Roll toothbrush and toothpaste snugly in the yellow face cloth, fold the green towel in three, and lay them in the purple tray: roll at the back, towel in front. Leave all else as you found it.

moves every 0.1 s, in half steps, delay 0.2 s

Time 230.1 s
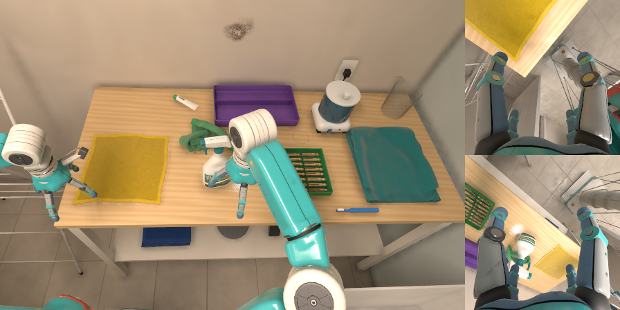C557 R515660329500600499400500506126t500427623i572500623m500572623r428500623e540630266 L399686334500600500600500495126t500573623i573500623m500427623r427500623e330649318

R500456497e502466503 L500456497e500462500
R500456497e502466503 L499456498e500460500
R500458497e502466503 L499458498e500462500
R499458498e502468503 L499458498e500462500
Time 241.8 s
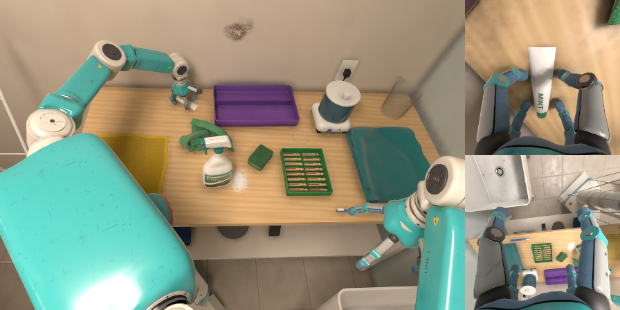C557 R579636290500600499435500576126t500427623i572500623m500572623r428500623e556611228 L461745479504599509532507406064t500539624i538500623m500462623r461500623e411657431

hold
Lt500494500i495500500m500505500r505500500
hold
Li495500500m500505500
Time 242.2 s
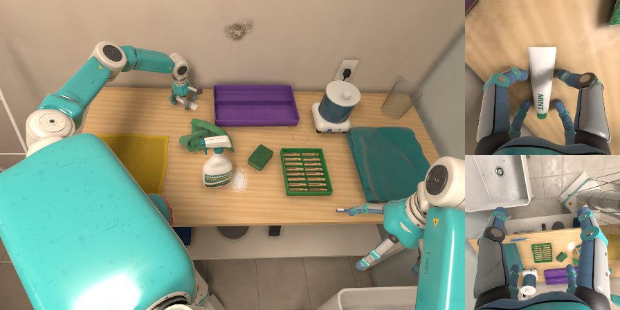C557 R579636289500600500435500576126t500427623i572500623m500572623r428500623e556611228 L461745479504599509532507406064t500539623i538500623m500462623r461500623e411658431

Lt500494500i495500500m500505500r505500500
Lt500494500i495500500m500505500r505500500
Lt500494500i495500500m500505500r505500500
Lt500494499i495500500m500505500r505500500
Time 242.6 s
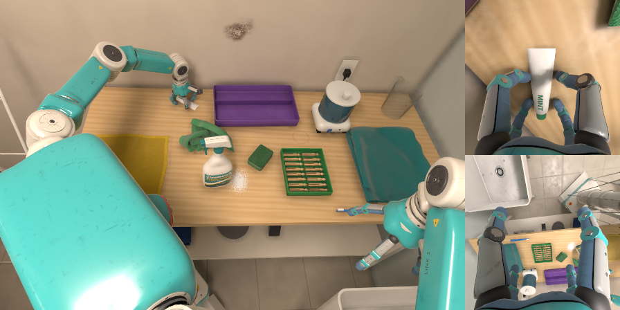C557 R579636289500600500435500576126t500427623i572500623m500572623r428500623e556611228 L461745479505600509532507405054t500535624i533500623m500467623r465500623e411658431

Lt500494499i495500500m500505500r505500500
Lt500494500i498500500m500505500r505500500
Lt500501500i501500500m500505500
Lt500501500m500499500r504500500
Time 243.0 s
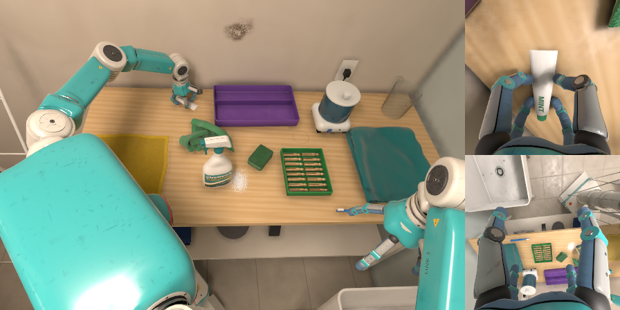C557 R579636289500600500435500576126t500427623i572500623m500572623r428500623e556611228 L461746479505599509532507405043t500529623i528500623m500473623r470500623e411658431

Lm500499500r504500500
Lt500497500i496500499m500504499r502500500
Lt500493498i489500497m500512496r508500497
Lt500488496i484500494m500517493r514500494
Lt500488496i484500494m500517493r516500493
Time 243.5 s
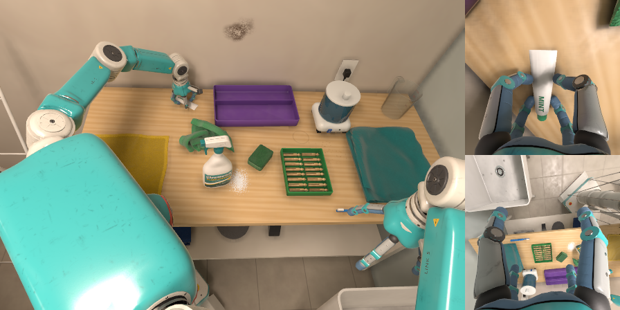C557 R579636289500600500435500576126t500427623i572500623m500572623r428500623e556611228 L461746479505599509532507406042t500529623i528500623m500475623r475500623e411658431

hold
L496500498
L496490498
L496474498500500500500
L498456491
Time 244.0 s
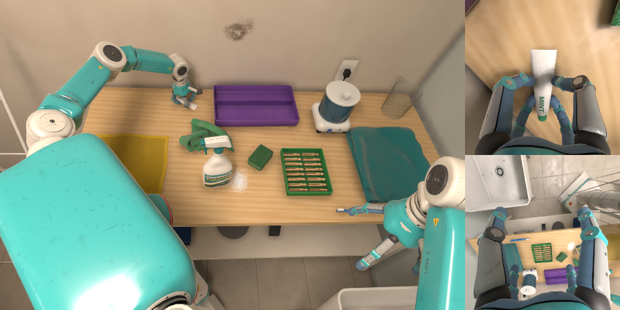C557 R579636289500600499435500576126t500427623i572500623m500572623r428500623e556611228 L461746479505599509532507406035t500526622i525500622m500478622r477500622e411658431

L499442483500502500500
L503436465498504501500
L509436443497506502500
L516438425497508502500e482442499
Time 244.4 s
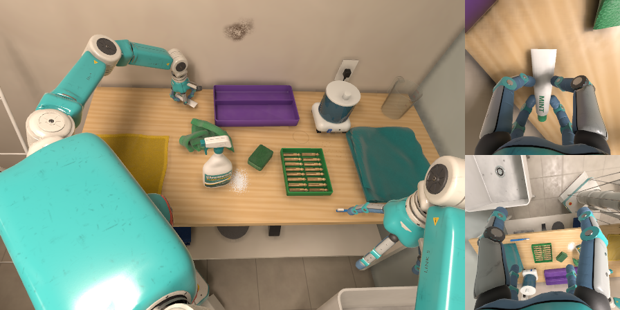C557 R579636290500600499435500576126t500427623i572500623m500572623r428500623e556611228 L461738477505599509531507405034t500525622i524500622m500478622r477500622e407652432

L518438415495510504500e486442495
L519442407495512504500
L517452401495514504500
L515466395495516504500
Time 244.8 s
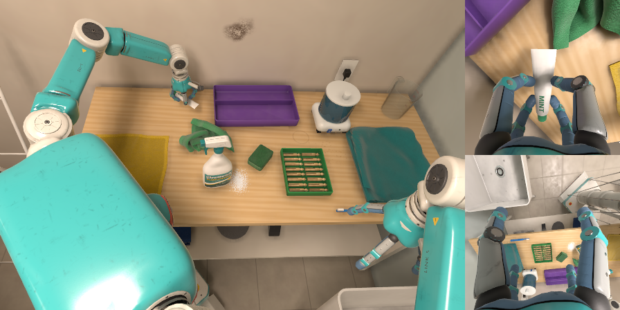C557 R579636290500600499435500576126t500427623i572500623m500572623r428500623e556611228 L464725462504600507526506404034t500525622i524500622m500478622r477500622e403639432

L514476393495516504500
L514484393495516504500m499514494
L514490396494516502500m499514494
L510492411496514501500m498514494e524486495
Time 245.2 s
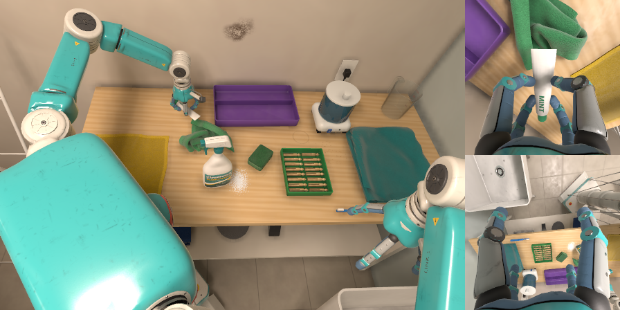C557 R579636290500600499435500576126t500427623i572500623m500572623r428500623e556611228 L468718440502600504514503401034t500525622i524500622m500478622r477500622e402632431

L507492440497508502500m498514494
L503494465498504501500m498514494
L502496486497502500500m498514494
Lm498514494
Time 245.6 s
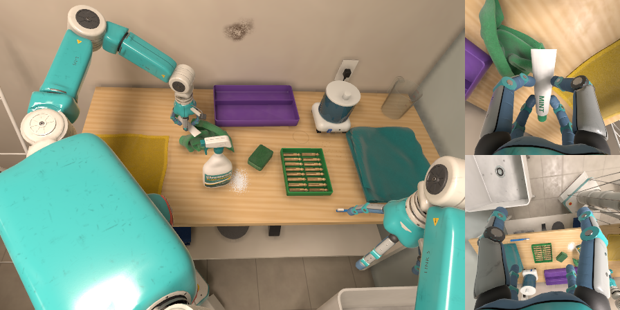C557 R579636290500600499435500576126t500427623i572500623m500572623r428500623e556611228 L470716423500600501505501400034t500525622i524500622m500478622r477500622e406630430

L497498500m498514494
Lm498514494
Lm498514494
Lm498514494r513500495e511484494
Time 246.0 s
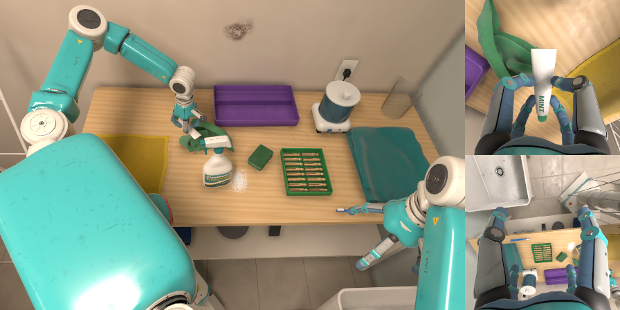C557 R579636290500600499435500576126t500427623i572500623m500572623r428500623e555611228 L470716420500600500504500400034t500525622i524500622m500478622r477500622e406630430

Lm498514494e516472491
Lm498514494
Lm497514494
Lm497514494
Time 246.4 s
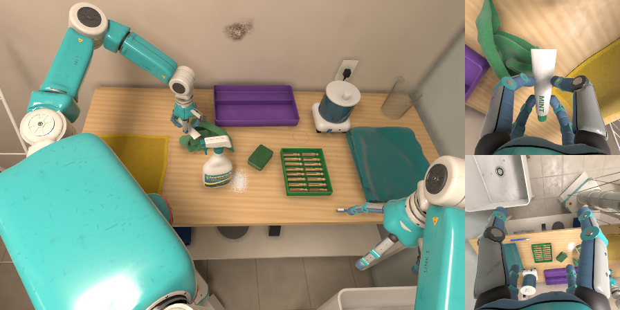C557 R579636290500600499435500576126t500427623i572500623m500572623r428500623e555611228 L470716420500600500504500400034t500525622i524500622m500478622r477500622e408627429

Lm497514494
Lm497514494
Lm497514494
Lm497514494 B500500501
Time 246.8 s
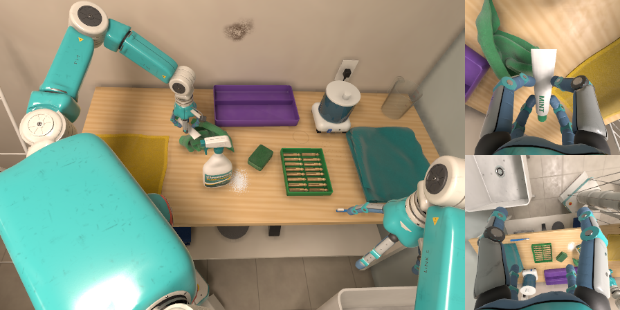C557 R579636290500600499435500576126t500427623i572500623m500572623r428500623e556611228 L470716420500600500504500400034t500525622i524500622m500478622r477500622e408626428

Lm497514494 B500500506
Lm497514494 B500500516
Lm497514494 B501500527
R496496501 Lm497514494 B501501537
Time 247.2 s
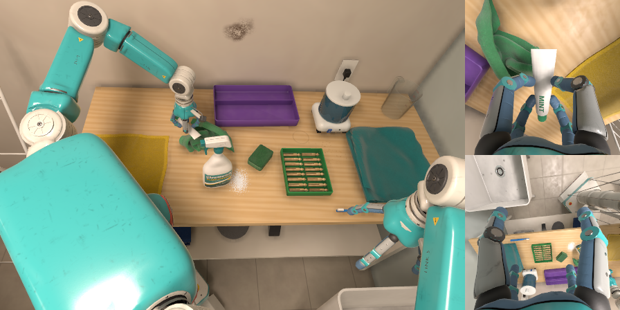C557 R579636290500600499435500576126t500427623i572500623m500572623r428500623e556611228 L470716420500600500504500400034t500525622i524500622m500478622r477500622e408626428

Lm497514494 B501502546
L498498501m497514494 B501503554
Lm497514494 B501505561
Lm497514494 B501507568
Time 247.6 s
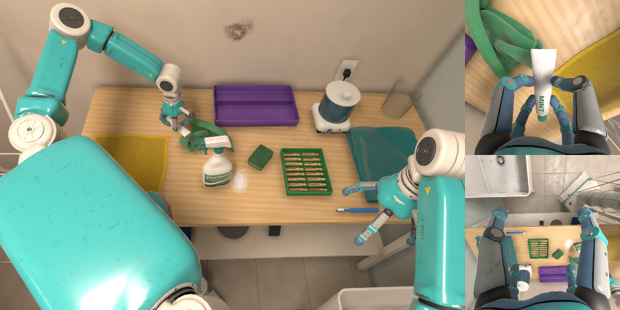C557 R580636304500600500427500569126t500427623i572500623m500572623r428500623e563611241 L458716422500600500515500401034t500525622i524500622m500478622r477500622e395626424

R498498501 Lm497514494r514500494 B502509571
L498498501m497514494 B502511573
Lm497514494 B502513573
Lm497514494 B501516573
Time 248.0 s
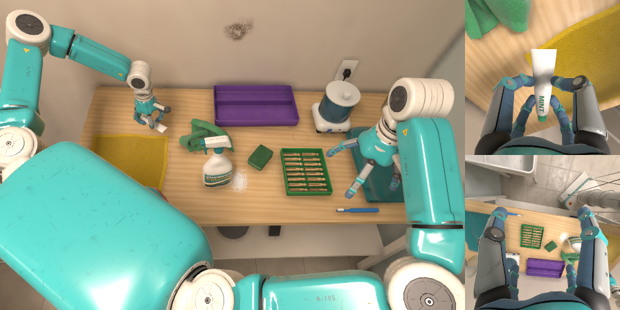C557 R577636332500600500415500552126t500427623i572500623m500572623r428500623e574611267 L433716423500600500534500406034t500525622i524500622m500478622r477500622e372626412

Lm497514494 B501518571
Lm496514494 B500521569
Lm496514494 B500524564
Li488500495m496514494 B500526560
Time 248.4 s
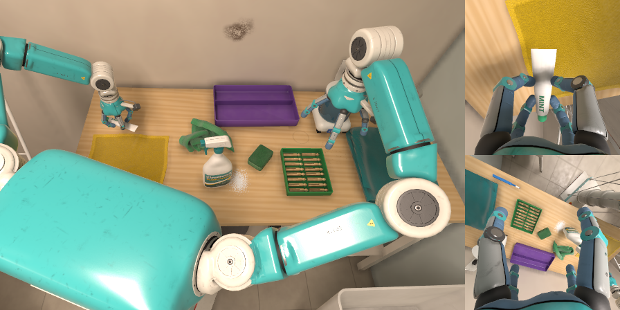C557 R567636365500600499405500531126t500427623i572500623m500572623r428500623e580611300 L406716419500600500556500417034t500525622i524500622m500478622r477500622e349626394

Lm496514494 B500529554
Lm496514494 B499531541
L501498502501500502500m496514494 B498533532
Lm496514494 B497535526
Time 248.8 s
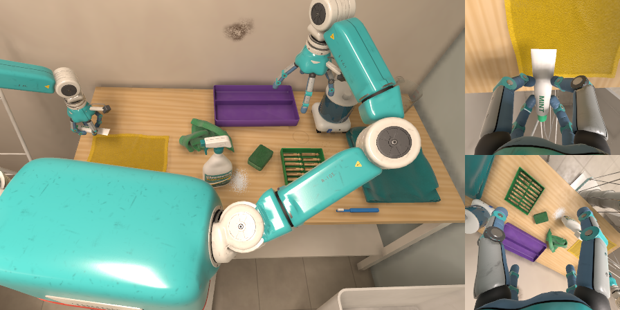C557 R554636389500600499401500512126t500427623i572500623m500572623r428500623e578611331 L386716411500600500570500429034t500525622i524500622m500478622r477500622e333626374

L500496497m496514494 B496536519
R501496494 Lm496514494 B496537514
Lm496514494
Lm496514494
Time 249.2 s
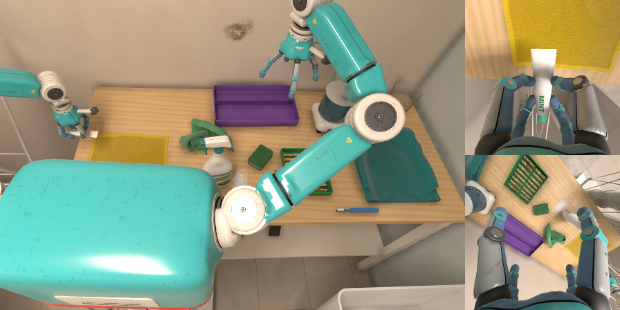C557 R546636401500600499400500502126t500427623i572500623m500572623r428500623e576611342 L376716407500600500577500436034t500525622i524500622m500478622r477500622e328626366

L502498499m496515494
R502498499 Lm496515494
Lm496514494
Lm496514493
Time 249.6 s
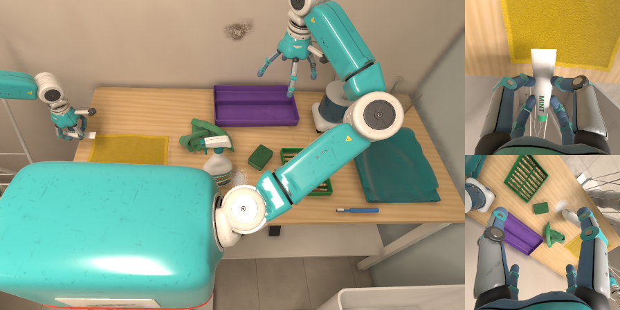C557 R544636402500600499400500501126t500427623i572500623m500572623r428500623e576611344 L375716405500600500578501437034t500525622i524500622m500478622r477500622e328626364

Lm496514493
Lm496514493
Lm496514494
Lm496514494
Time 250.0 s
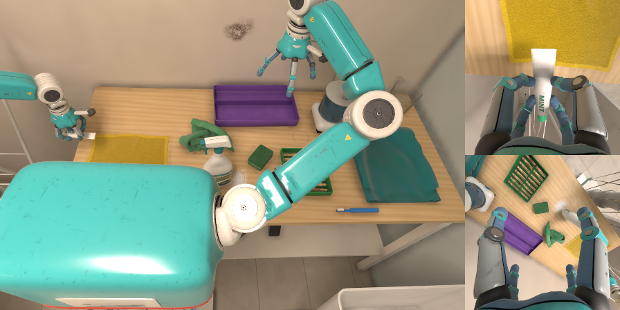C557 R544636402500600499400500500126t500427623i572500623m500572623r428500623e576611344 L374716405500600500578500438033t500525622i524500622m500478622r478500622e327626363

R503500498t500506500i494500500m500494500r506500500 L503500500m496514494 B500500500
R512508493500502500500t500512500i488500500m500488500r512500500 L512502499m496514494
R525522486500506500500t500511500i489500500m500489500r511500500 L523508497m496514494
R548538474500512500500t500509499i490500499m500490499r510500499 L542516496500504500500m495514494
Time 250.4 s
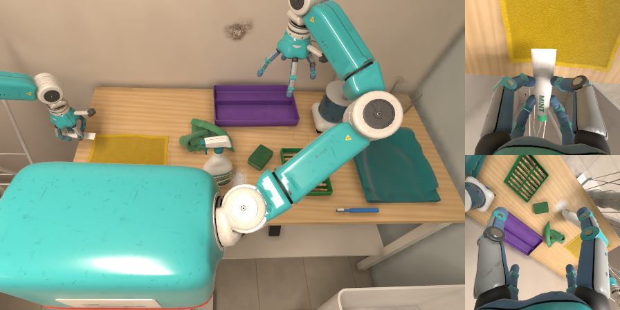C557 R544636402500600499400500500126t500428623i572500623m500572623r428500623e576611344 L374716405500600500578500438033t500525622i524500622m500478622r478500622e328626364

R560548467500514500500t500506500i490500500m500490500r510500500 L552522495m495514494
R557548472500512500500t500505500i489500500m500489500r511500500 L553522500500502500500m495514494
R549542478500510500500t500505500i488500500m500488500r512500500 L544520502500502500500m495514494
R544538479500510500500t500506500i489500500m500489500r511500500 L540518500i489500496m495514494
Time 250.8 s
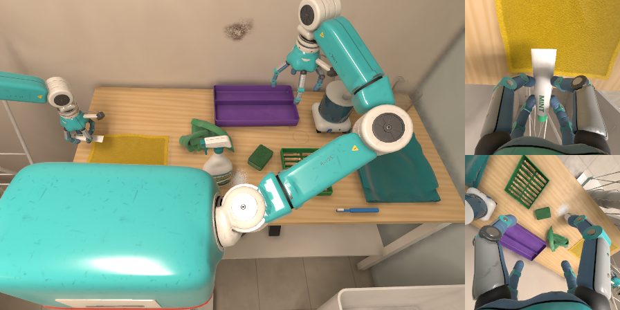C557 R553644398500600499400500507100t500443623i556500623m500556623r444500623e582615337 L382720405500600500577500437033t500525622i524500622m500478622r478500622e333628368

R545536476500510500500t500508500i489500500m500489500r511500500 L540518497502502499500m495515494
R545536476501510502500t500509500i488500500m500488500r512500500 L542518498502502499500m495515494
R543538477500510500500t500509500i488500500m500488500r512500500 L540516500500502500500m495515494
R544538479500510500500t500508500i495500500m500495500r505500500 L540518500500504500500m495515493e536510520
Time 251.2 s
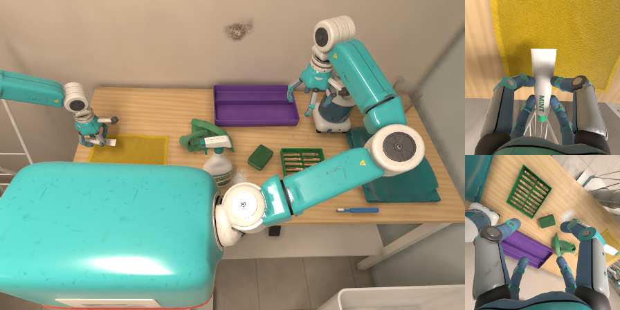C557 R563653393500600499401500515080t500450623i543500623m500543623r457500623e587619328 L392725405500600500576500436033t500525622i524500622m500478622r478500622e340632374

R544536479500510500500t500512500i495500500m500495500r505500500 L539518498m495515493
R547538476500510500500t500507500i497500499m500497499r503500499 L537518499m495515493
R545538476502510499500t500511497i480500494m500480494r520500494 L534518499500502500500m495515493
R543536477502510499500t500504500i499500500m500499500r501500500 L533518500m495515493
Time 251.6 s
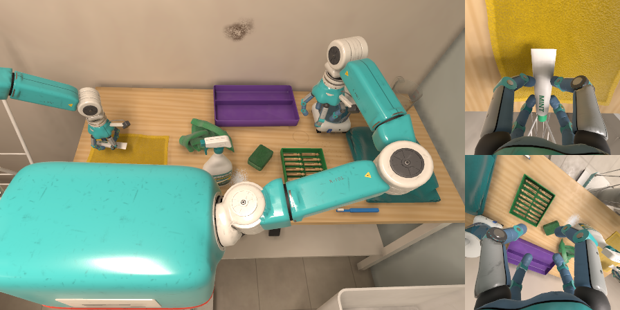C557 R572661389500600499402500521061t500459623i534500624m500534624r466500624e589622320 L399729405500600500575500434033t500525622i524500622m500478622r478500622e347635378

R545538476500510500500t500512497i486500495m500486495r514500495 L532518498m495515493
R546538478500510500500t500500501i508500502m500508502r492500502 L524518499t499492497m495515493
R546538478500510500500i507500502m500507502r493500502 L519518498500502500500t499492497m495515493
R544538479500510500500 L514520499t499492497m495515493r513499495
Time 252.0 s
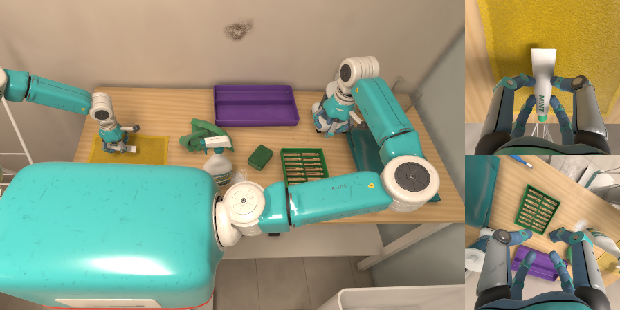C557 R583671384500600500405500530039t500472622i524500621m500524621r476500621e591624312 L408734405500600500575500433033t500525622i524500622m500478622r478500622e354639381

R543536477500510500500 L514518499t499492497m495515493r513499495
R545536476500510500500 L509516498t499492497i490499496m495515493
R545538476500510500500 L504514499t499492497i490499496m495515493
R543538477502510499500 L502514499t499492497i490499496m495515493
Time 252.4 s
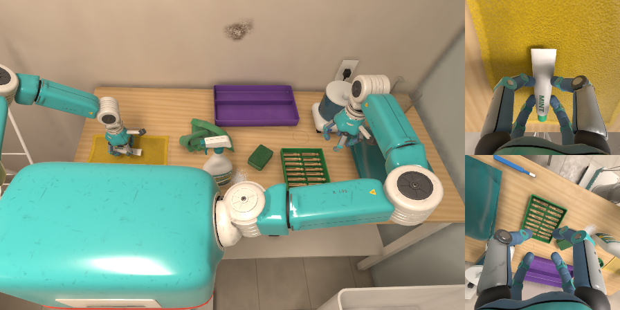C557 R591679380500600500407500536046t500470623i530500623m500530623r470500623e591625307 L411738405500600500574500433033t500525622i524500622m500478622r478500622e357642383

R543538477502510499500 L502514499t499492497i490499496m495515493
R542538476500510500500 L502510499t499492497i490499496m494515493
R539538475500510500500 L500506497t499492497i490499496m494515493
R537538476500510500500 L499504498t499492497i490499496m494515493
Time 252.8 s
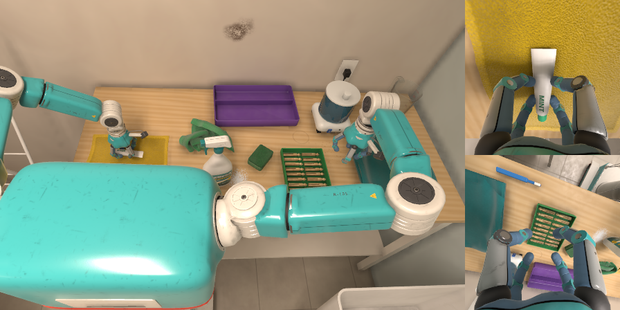C557 R601687375500600500410500543047t500470623i530500623m500530623r470500623e591626304 L412742405500600500574500433033t500525622i524500622m500478622r478500622e359645383

R538538474500510500500 L499504498t499492497i490499496m494515493
R536538475500510500500 Lt499492497i490499496m494515493r514499494
R535540473500510500500e502510493 Lt499492497i490499496m494515493r515499494
R532540473502510499500 Lt499492497i490499496m494515493r514499494
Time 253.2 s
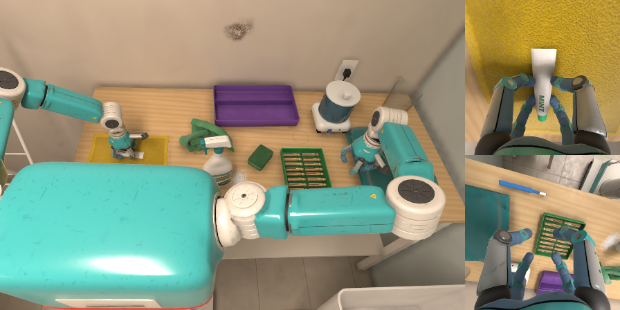C557 R609696370500600500413500550047t500470623i530500623m500530623r470500623e591626302 L412744405500600500574500433033t500525622i524500622m500478622r477500622e359646383

R532538476502508499500 L500500500500500500500t499492497i490499496m494515492r514499494
R534538472500510500500 Lt499492497i490499496m494515492r513499494
R534538472500510500500 Lt499492497i490499496m494515493r513499495
R532540473500510500500 Lt499492497i490499496m494515493r514499494
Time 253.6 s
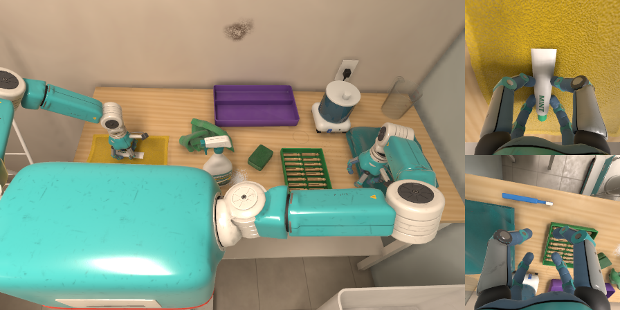C557 R618706364500600500417500556047t500470623i530500623m500530623r470500623e592627301 L412744405500600500574500433033t500525622i524500622m500479622r478500622e359646383

R534542472500510500500 L500498497t499492497i490499496m494515493r514499494
R541550468500512500500 Lt499492497i490499496m494515493r514499494
R544550466500512500500 Lt499492497i490499496m494515493r513499494
R532538473500508500500 Lt499492497i490499496m494515493r513499494
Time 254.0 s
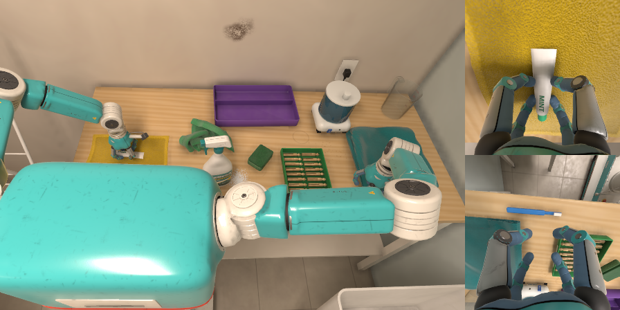C557 R625716358500600500422500562047t500470623i530500623m500530623r470500623e592628303 L412744405500600500574500433033t500525622i524500622m500479622r478500622e359647383

R519522483502506499500 Lt499492497i490499496m494515493r514499494
R508508491 Lt499492497i490499496m494515493r513499494
Lt499492497i490499496m494515493
Lt499492497i490499496m494515493r513499494
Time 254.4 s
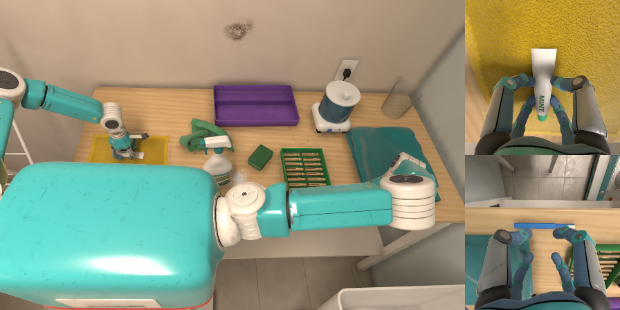C557 R632724352499600500426500567047t500470623i530500623m500530623r470500623e593630307 L412744405500600500574500433033t500525622i524500622m500479622r478500622e359646383

Lt499492497i490499496m494515493r513499494
Lt499492497i490499496m494515493r513499494
Lt499492497i490499496m494515493r513499494
R499496498 Lt499492497i490499496m494515493
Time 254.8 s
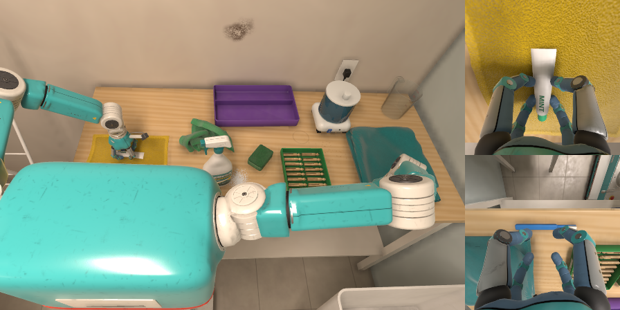C557 R632725352500600501427500568047t500470623i530500623m500530623r470500623e593630308 L412744405500600500574500433033t500525622i524500622m500479622r478500622e359646383

Lt499492497i490499496m494515493r513499494
R499496498 Lt499492497i490499496m494515493r513499494
Lt499492497i490499496m494515493r513499494
Lt499492497i490499496m494515493r513499494
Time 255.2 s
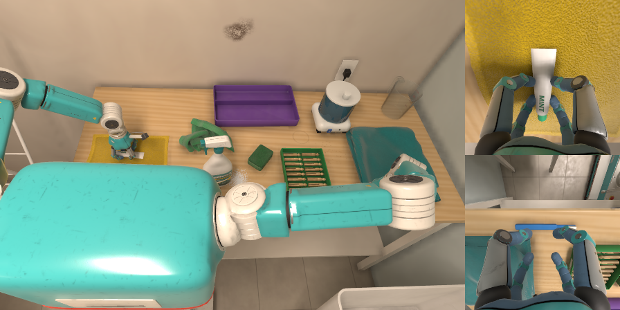C557 R632725352500600501427500568047t500470623i530500623m500530623r470500623e593630307 L412744405500600500574500433033t500525622i524500622m500479622r478500622e359646383

Lt499493497i491499497m497513494r512499495
R502504499 Lt500497499i496500499m498506498r506500498
R502514499 L500496500t500501500i501500500m500499500r499500500
R502532499 Lt500502500i502500500m500498500r498500500
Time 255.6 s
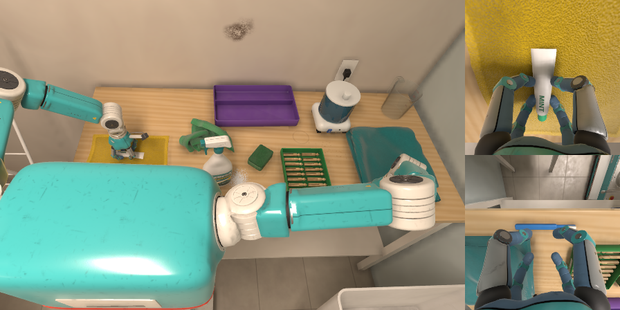C557 R632724352500600501427500568047t500470623i530500623m500530623r470500623e593630307 L412744405500600500574500433033t500525622i524500622m500479622r478500622e359646383

R501548502 L500496500t500503500i503500500m500498500r497500500
R502556503 Lt500504500i504500500m500497500r497500500
R503556500 Lt500510501i510500501m500488500r489500500
R502548499 L499488498m500488500
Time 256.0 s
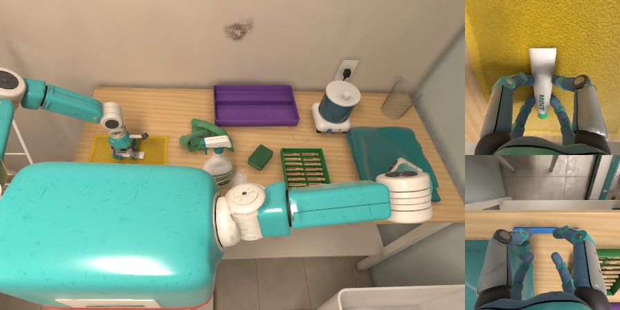C557 R633731352500600501427499568047t500470623i530500623m500530623r470500623e593632312 L412744405500600500574500433039t500528622i526500622m500476623r475500622e359646383

R502540499 L499476498t500505500m500491500
R500532500 L500460497t500501500
R499526498 L502448499i502500500
R499516498 L500452500e494464495
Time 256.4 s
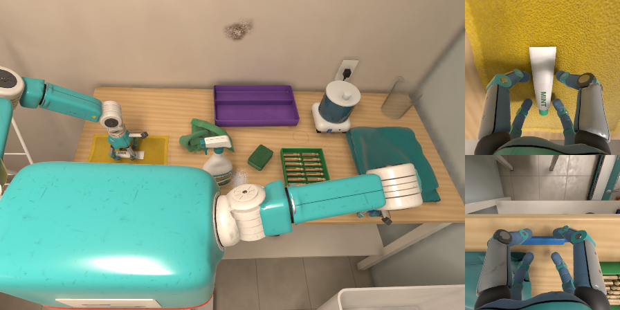C557 R633742352500600500427500568047t500470623i530500623m500530623r470500623e593638320 L412742405500600500574500433058t500537623i535500623m500465623r465500623e358645383

R500508500 L499464498
L499480498
hold
L502496499
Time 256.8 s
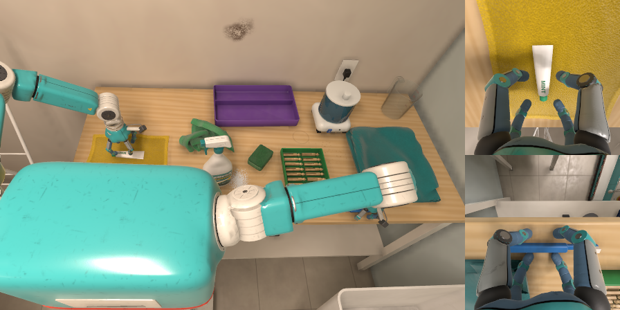C557 R633747352500600500427500568047t500470623i531500623m500530623r470500623e593640322 L412733405500600500574500433060t500536623i536500623m500463623r464500622e357638382

hold
R499500498500500500500t500501500i499500500m500498500r502500500
Rt500505500i495500500m500495500r505500500
Rm500495500
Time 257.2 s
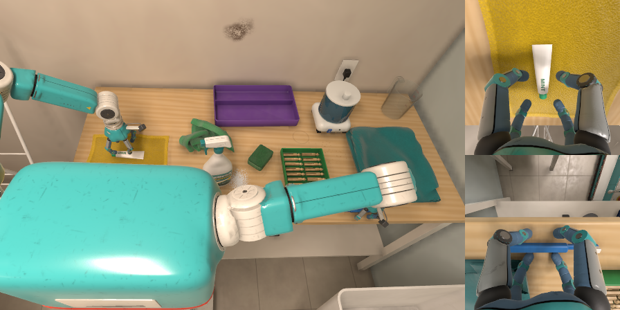C557 R633747352500600500427500568047t500470623i531500623m500530623r470500623e593641322 L412732405500600500574500433060t500536623i536500623m500463623r464500622e357638382

Rt500505500m500495500r505500500
R502500499t500505500i495500500m500495500r505500500
Rt500505500m500495500r505500500
Rt500505500i495500500m500495500r505500500
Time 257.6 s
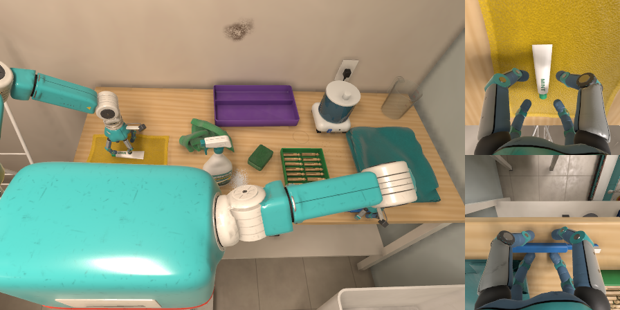C557 R633747352500600500427500568038t500475623i527500623m500526623r474500623e593640322 L412732405500600500574500433060t500536623i536500623m500463623r464500622e357638382

Rt500505500i495500500m500495500r505500500
Rt500505500i495500500m500495500r505500500
Rt500505500i495500500m500495500r505500500
Rt500499500i495500500m500494500r501500500
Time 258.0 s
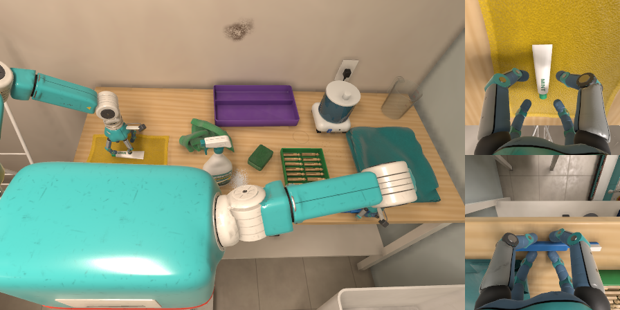C557 R633747352500600500427500568027t500481623i523500623m500521623r479500623e593641322 L412732405500600500574500433060t500536623i536500623m500463623r464500622e357638382

Rt500499500i495500500m500499500
Rt500504499i497500499m500495498r505500498
Rt500510496i491500496m500490495r512500495
Rt500513494i485500492m500484491r518500491
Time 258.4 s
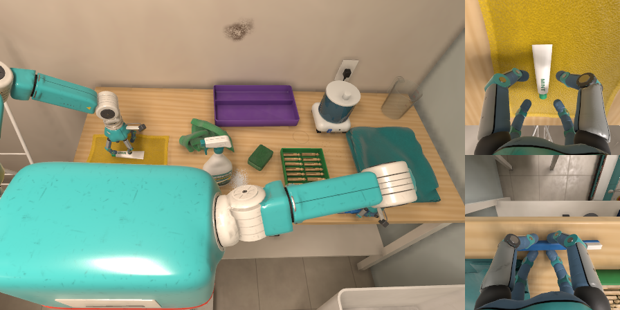C557 R633746353500600500427500568023t500482624i519500624m500518624r481500624e593641322 L412732405500600500574500433060t500536623i536500623m500463623r464500622e357638382

R499500498t500512494i484500492m500483491
R497496500i485500492
R497484500
R500468497
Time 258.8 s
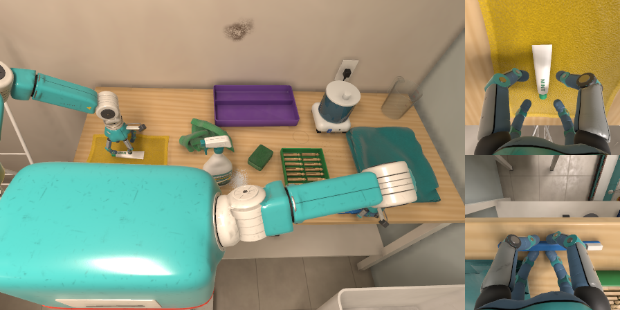C557 R633747352500600500427500568019t500484623i517500622m500516623r483500623e593641322 L412732405500600500574500433060t500536623i536500623m500463623r464500622e357638382

R496450501500498500500
R488436507500494500500
R471428522500486500500
R454424535500478500500
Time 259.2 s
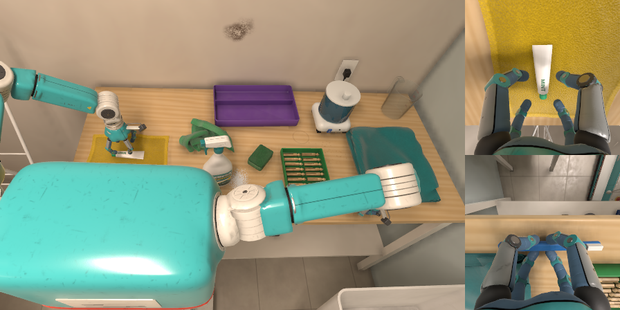C557 R633741353500600500426500568018t500484623i517500622m500516623r483500623e593637319 L412732405500600500574500433060t500536623i536500623m500463623r464500622e357638382

R451432538500478500500
R457446533500480500500
R462456529500482500500
R463458528500484500500
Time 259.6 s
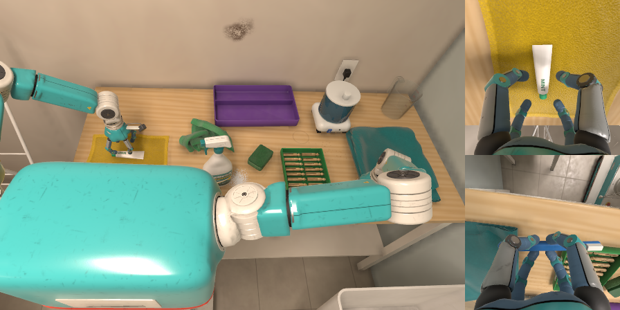C557 R625726359500600500418500557018t500484623i517500622m500516623r483500623e593630310 L412732405500600500574500433060t500536623i536500623m500463623r464500622e357638382

R464458525500484500500
R464458525500482500500
R463458528500482500500
R463458528501482502500
